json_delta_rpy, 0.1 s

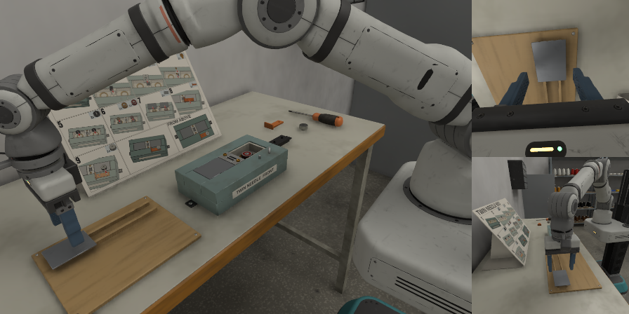R 545 518 863, 0 -1 -100, 100 -6 0, 68. Base. Camera 38 640 1229, 58 -65 -49, -76 -65 -4

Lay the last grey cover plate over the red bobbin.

{"arm": {"position": {"x": 0.1, "y": 0.4, "z": -4.9}}}
